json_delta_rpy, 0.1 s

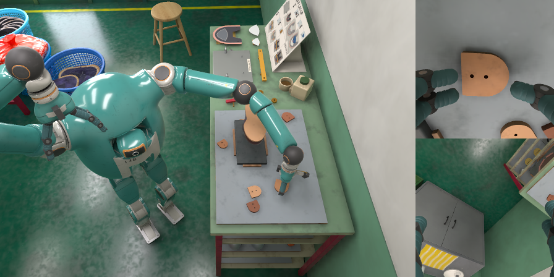R 256 -178 572, 20 1 -98, 0 100 1, 126, tips 0 -75 146, 12 74 147, -12 74 147. L 575 413 42, -1 2 -100, 52 -85 -2, 52, tips 0 35 133, 12 -34 134, -12 -34 134. Base. Camera 851 -198 1225, -46 36 -81, 64 77 -2

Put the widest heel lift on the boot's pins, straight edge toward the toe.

{"left": {"position": {"x": 0.1, "y": -0.6, "z": -2.2}, "rotation": {"roll": 0.0, "pitch": -0.2, "yaw": 0.0}, "grip": 0.42}}
